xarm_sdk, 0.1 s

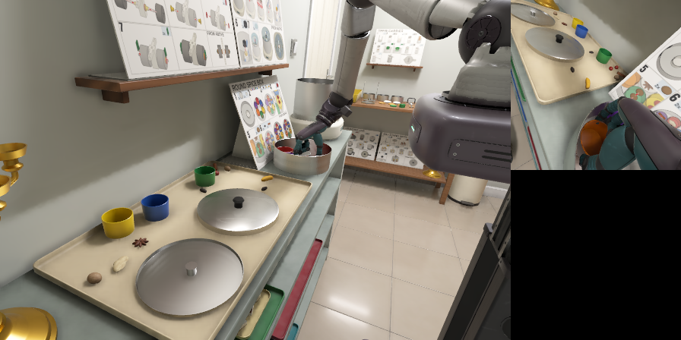R 419 -291 44, -10 15 -98, 82 57 0, 37, tips 16 12 125, 15 81 125, 6 45 62, -10 43 56, -22 41 51. Base. Camera 199 620 400, 38 -84 -40, -90 -43 4
arm.set_servo_cartesian([419.4, -290.7, 43.8, 179.8, -10.1, 124.9])
arm.set_gripper_position(324)
arm.move_thumb(15.9, 11.6, 124.5)
arm.move_index(15.3, 81.1, 125.2)
arm.move_middle(6.3, 45.3, 62.4)
arm.move_ring(-9.8, 43.0, 55.7)
arm.move_little(-21.7, 41.5, 50.7)
base.move(0.0, 0.0, 0.0)

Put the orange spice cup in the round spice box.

arm.set_servo_cartesian([419.5, -290.7, 43.8, 179.8, -10.1, 124.9])
arm.set_gripper_position(189)
arm.move_thumb(15.9, 19.6, 124.5)
arm.move_index(15.3, 74.1, 125.2)
arm.move_middle(6.3, 45.0, 62.6)
arm.move_ring(-9.9, 43.2, 55.6)
arm.move_little(-21.0, 40.7, 51.4)
base.move(-0.1, -0.1, 0.0)
